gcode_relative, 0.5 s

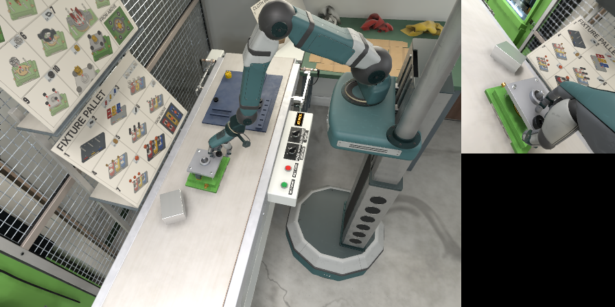R 539 190 95, 5 2 -100, 94 34 5, 25, tips 15 20 125, 15 77 126, 7 43 74. Base. Camera 159 843 1077, 28 -54 -79, -94 -31 -12

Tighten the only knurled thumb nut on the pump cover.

G91 G1 X-16.1 Y-39.5 Z0.1 A0.1 B0.0 C-3.7 S22.9
M100 (index) -0.3 -2.8 0.0
